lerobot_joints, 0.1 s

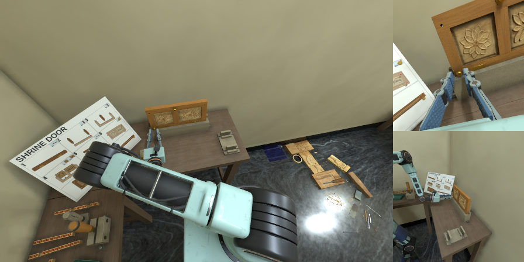R joints -71 83 -15 104 -124 75 17, 516 350 88, 98 16 -10, 16 -99 -6, 25. Torso joints 426. Base. Camera -6 133 794, 60 -2 -80, -3 -100 0
{"j1.pos": -70.9, "j2.pos": 82.5, "j3.pos": -15.3, "j4.pos": 103.6, "j5.pos": -123.8, "j6.pos": 74.6, "j7.pos": 16.6, "grip.pos": 18, "t1.pos": 426.0, "forward.pos": 0.0, "left.pos": 0.0, "turn_left.pos": 0.0}

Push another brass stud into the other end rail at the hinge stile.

{"j1.pos": -71.3, "j2.pos": 75.9, "j3.pos": -13.7, "j4.pos": 106.4, "j5.pos": -122.4, "j6.pos": 66.6, "j7.pos": 8.5, "grip.pos": 18, "t1.pos": 426.1, "forward.pos": 0.1, "left.pos": 0.0, "turn_left.pos": 0.0}
